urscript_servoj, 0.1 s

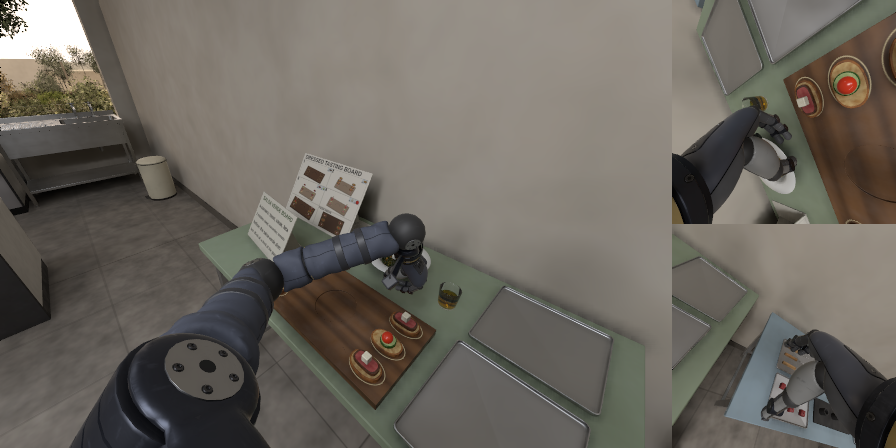R joints 100 65 -77 121 -106 86 -125, 500 -260 313, 0 0 -100, 100 0 0, 96, tips 15 -12 123, 21 106 124, 4 106 125, -13 107 122, -28 104 102. L joints 48 52 -39 100 48 -92 -38, 560 382 133, 10 66 -75, -53 67 52, 27, tips 15 -25 124, 24 -66 125, 6 -68 125, -10 -40 66, -21 -39 59. Torso joints 733. Base. Camera 107 70 619, 54 67 -51, 78 -63 0
servoj([1.7403, 1.1357, -1.3410, 2.1032, -1.8437, 1.4958, -2.1867]) # right
rq_move(0) # right
set_thumb([0.015, -0.012, 0.123]) # right
set_index([0.021, 0.106, 0.124]) # right
set_middle([0.004, 0.106, 0.125]) # right
set_ring([-0.013, 0.107, 0.122]) # right
set_little([-0.028, 0.104, 0.102]) # right
servoj([0.8324, 0.8998, -0.6817, 1.7411, 0.8443, -1.5995, -0.6686]) # left
rq_move(184) # left
set_thumb([0.015, -0.025, 0.124]) # left
set_index([0.024, -0.066, 0.125]) # left
set_middle([0.006, -0.068, 0.125]) # left
set_ring([-0.010, -0.040, 0.066]) # left
set_little([-0.021, -0.039, 0.059]) # left
set_torso([0.733])
set_base([0.000, 0.000, 0.0000])

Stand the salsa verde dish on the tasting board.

servoj([0.8927, 0.8988, -0.7571, 1.6575, 0.8855, -1.5757, -1.0178]) # left
rq_move(194) # left
set_thumb([0.015, -0.028, 0.124]) # left
set_middle([0.006, -0.067, 0.125]) # left
set_ring([-0.011, -0.040, 0.066]) # left
set_little([-0.020, -0.039, 0.060]) # left
set_base([0.000, 0.000, -0.0001])
